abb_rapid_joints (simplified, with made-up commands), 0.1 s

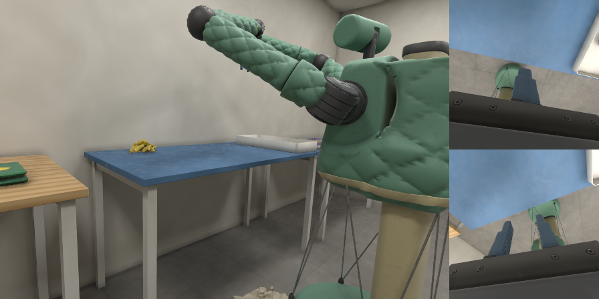R joints 126 30 -100 75 132 -105 -117, 799 -120 1319, -17 16 -97, -22 -97 -12, 40. L joints 124 27 -86 100 -63 101 -103, 654 -11 1287, 10 0 -100, 1 -100 0, 0. Torso joints 546. Base. Camera -291 1071 1040, 71 -69 -14, -69 -72 4
T_ROB_R: MoveAbsJ [125.9,29.5,-99.7,75.2,131.5,-104.9,-117.2], v10, fine, tool0;
T_ROB_R: g_MoveTo 40.3;
T_ROB_L: MoveAbsJ [123.5,27.2,-86.3,99.9,-62.8,100.8,-103.3], v10, fine, tool0;
T_ROB_L: g_MoveTo 0.0;
Set_torso [546.2];
Set_base [0.0,0.0,0.0];

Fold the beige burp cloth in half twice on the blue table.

T_ROB_R: MoveAbsJ [125.4,32.8,-100.0,75.9,133.7,-102.9,-113.2], v200, fine, tool0;
T_ROB_L: MoveAbsJ [123.7,27.1,-86.4,99.4,-62.0,101.1,-102.1], v20, fine, tool0;
Set_torso [545.2];
Set_base [0.0,-0.1,0.0];
